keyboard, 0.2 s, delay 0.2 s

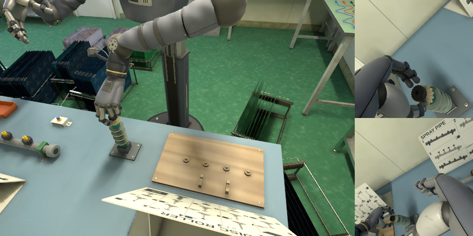R -449 241 650, 78 44 -45, -60 33 -73, 96, tips 15 -12 123, 21 106 124, 4 106 125, -13 107 122, -28 104 102. L -237 482 477, -1 100 1, 40 0 92, 35, tips 15 -21 124, 24 -72 125, 6 -72 125, -10 -41 66, -21 -39 59. Base. Camera 676, -3 73 69, 100 4 0

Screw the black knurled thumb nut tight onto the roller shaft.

L> r1 q24
